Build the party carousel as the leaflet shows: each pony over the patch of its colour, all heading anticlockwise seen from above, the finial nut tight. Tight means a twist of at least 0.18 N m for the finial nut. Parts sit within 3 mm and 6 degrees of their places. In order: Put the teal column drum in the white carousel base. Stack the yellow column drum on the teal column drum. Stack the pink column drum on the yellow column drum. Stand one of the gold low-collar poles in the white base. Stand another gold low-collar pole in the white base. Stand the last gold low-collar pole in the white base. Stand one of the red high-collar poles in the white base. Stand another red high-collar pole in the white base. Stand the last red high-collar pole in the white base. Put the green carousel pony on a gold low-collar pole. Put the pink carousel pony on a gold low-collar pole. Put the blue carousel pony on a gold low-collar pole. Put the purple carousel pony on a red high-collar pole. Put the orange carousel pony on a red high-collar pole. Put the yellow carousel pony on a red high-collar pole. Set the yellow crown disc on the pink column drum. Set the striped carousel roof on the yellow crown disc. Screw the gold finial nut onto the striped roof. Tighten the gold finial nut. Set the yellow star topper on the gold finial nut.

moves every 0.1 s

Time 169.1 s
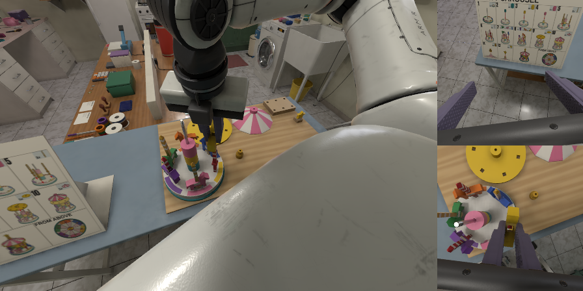C552 R495572311505597524598500481017e555507335 L389540200461576551579500561128e414551124 E463552

R501504499
hold
hold
hold
R499502501499501500500
R499503501
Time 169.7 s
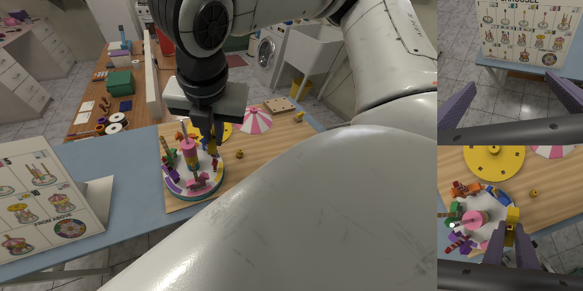C552 R495574311505597523598500479017e555507335 L389540200461576551579500561128e414551124 E463552

R500505500
R500506499
R500506500
R500505500
R500505500
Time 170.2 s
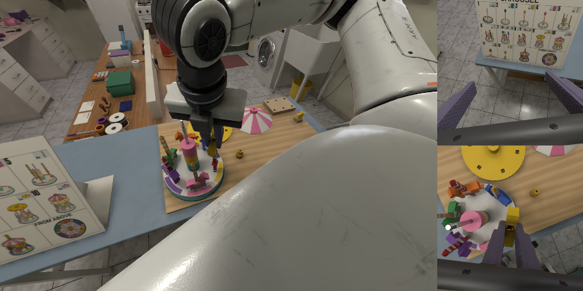C552 R495577311505597523598500479017e555509336 L389540200461576551579500561128e414551124 E463552

R500506500
R500505500
hold
hold
R500505500
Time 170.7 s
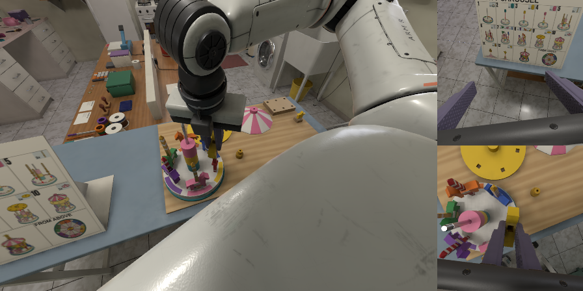C552 R495578310505597523598500479017e554510336 L389540200461576551579500561128e414551124 E463552

R500511500
R500521500
R500529500
R500533500
R500531500
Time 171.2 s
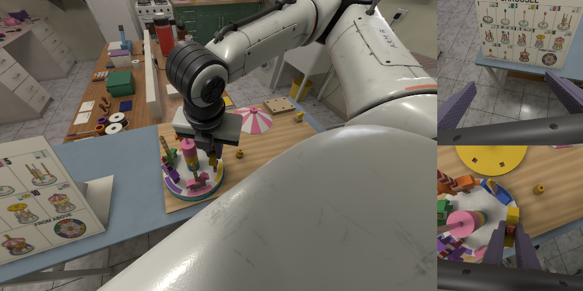C552 R495591311505597523598499479017e552516338 L389540200461576551579500561128e414551124 E463552

R500523500
R500514499e500504502
R500506499
hold
R500500500499500500500
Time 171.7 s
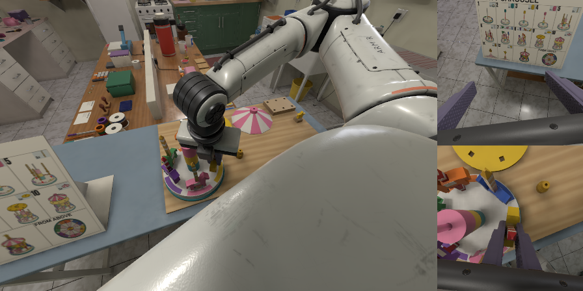C552 R495598310505597523598500479017e551518339 L389540200461576551579500561128e414551124 E463552

hold
hold
R500501500500500500514
hold
hold
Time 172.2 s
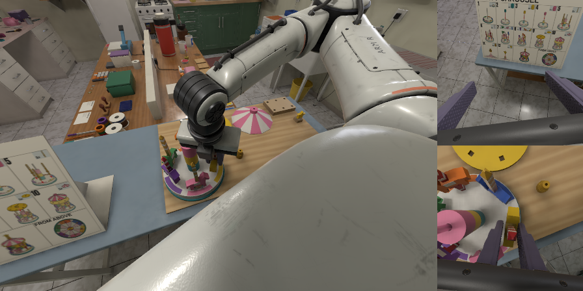C552 R495598310505597522598500479031e551519339 L389540200461576551579500561128e414551124 E463552

hold
hold
hold
R500491500
R500480501
R500464502500499500500
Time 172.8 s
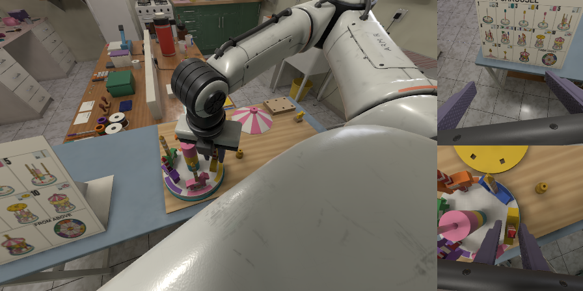C552 R495592311505597522598500479031e552517338 L389540200461576551579500561128e414551124 E463552

R501451504
R504446511500496500500
R507449518500493500525
R510465527501490499500e529493493
R512484535501488499500
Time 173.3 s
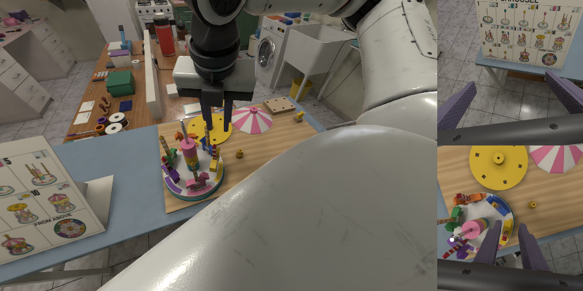C552 R498568320502597523600500492031e564509334 L389540200461576551580500561128e414551124 E463552

R513504545501484499500
R512518553501481500500
R505526556501479500500
R495527557501479500500
R483527555502479500500
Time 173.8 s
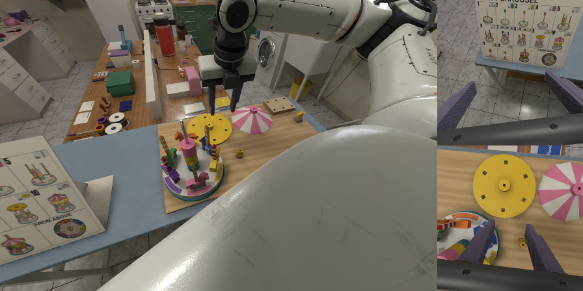C552 R500578349493597522596500528056e579521333 L389539200461576551580500561128e414551124 E463552

R476528552502480501500e489509506
R474533546502482501500e482509508
R475539539502484501500e482511508
R481545527502488501500
R487546517502493501500
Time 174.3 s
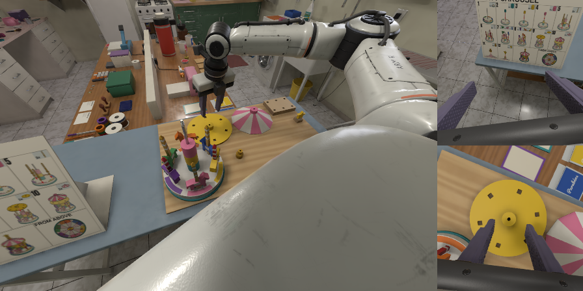C552 R489599369487597521584500554056e571528337 L389540200461576551579500561128e414551124 E463552

R493537508501497501500
R497525503
R498513500
hold
hold
